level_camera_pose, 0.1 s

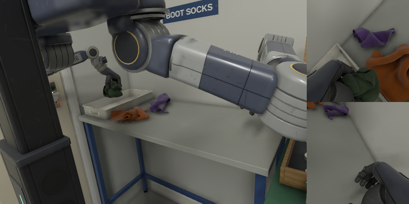R 300 261 666, 0 100 0, 0 0 100, 46, tips 15 16 124, 21 78 125, 4 77 125, -13 78 122, -27 80 109. L -248 246 1089, -12 99 -12, -79 -16 -60, 24, tips 15 -26 124, 21 -65 125, 4 -65 125, -13 -60 122, -27 -62 109. Base. Camera 384, -3 29 96, 99 11 0
R575565416500600500500500600046t500500500i500500500m500500500r500500500l500500500 L438562522488599488421484440024t500500500i500500500m500500500r500500500l500500500 B500500500

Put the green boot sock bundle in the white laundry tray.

R575565416500600501500499600046t500499500m500501501r500499500 L430563528489599488431483430022t500499500m500500499r500501500
